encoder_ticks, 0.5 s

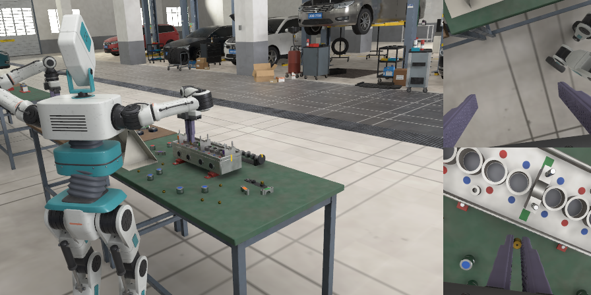R joints 109 65 -107 101 98 -89 57, 448 -359 171, -1 0 -100, -37 -93 0, 12. L joints 152 68 -118 114 122 -109 1, 330 334 351, 0 0 -100, -71 -71 0, 128. Torso joints 388. Base. Camera -1467 -1002 763, 92 23 -30, 23 -97 -5
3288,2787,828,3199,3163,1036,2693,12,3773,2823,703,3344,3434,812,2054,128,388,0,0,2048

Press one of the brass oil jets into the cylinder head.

3223,2567,839,2952,3190,1080,2661,0,3773,2823,703,3345,3434,813,2054,128,389,0,0,2048
